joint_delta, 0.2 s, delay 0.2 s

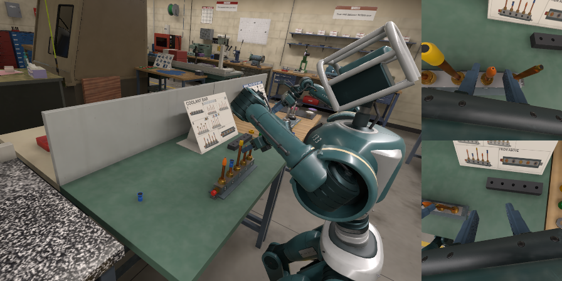R joints 90 99 -63 119 -78 76 2, 400 -404 264, 58 21 -79, 35 -94 1, 50. L joints 115 -12 -109 105 -117 76 116, 405 -139 132, 70 -12 -70, -18 -98 -1, 43. Torso joints 371. Base. Camera 75 765 586, 46 -78 -42, -83 -54 10

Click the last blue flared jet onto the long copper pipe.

R501500501500501501500500 L547517551513557524474500 B500500500
